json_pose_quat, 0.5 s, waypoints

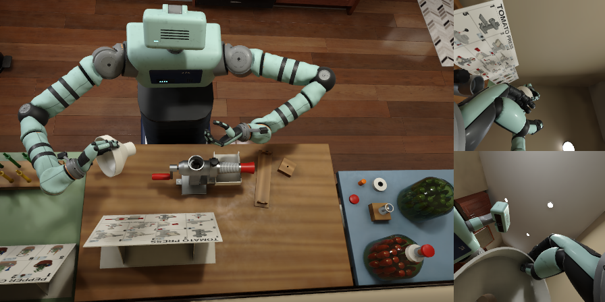R 436 -197 1135, -41 84 -35, -15 32 94, 0, tips 12 36 103, 16 44 106, 3 44 104. L 389 105 1133, -29 -70 66, -67 63 38, 24, tips 13 -21 105, 18 -58 106, 3 -57 105. Base. Camera 892 -23 2173, -37 15 -92, 10 99 12
{"right": {"position": [0.436, -0.197, 1.135], "rotation": [0.128, 0.183, -0.802, -0.554], "gripper": 0.000, "thumb": [0.012, 0.036, 0.103], "index": [0.016, 0.044, 0.106], "middle": [0.003, 0.044, 0.104]}, "left": {"position": [0.389, 0.105, 1.133], "rotation": [0.862, 0.311, -0.272, 0.293], "gripper": 0.024, "thumb": [0.013, -0.021, 0.105], "index": [0.018, -0.058, 0.106], "middle": [0.003, -0.057, 0.105]}, "base": [0.000, 0.000, 0.000]}

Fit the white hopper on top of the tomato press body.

{"right": {"position": [0.436, -0.194, 1.136], "rotation": [0.125, 0.182, -0.807, -0.547], "thumb": [0.016, 0.052, 0.096], "index": [0.016, 0.029, 0.098], "middle": [0.004, 0.040, 0.102]}, "left": {"position": [0.347, 0.263, 1.113], "rotation": [0.807, 0.348, -0.302, 0.369], "thumb": [0.012, -0.021, 0.105], "index": [0.018, -0.057, 0.106], "middle": [0.004, -0.057, 0.105]}}
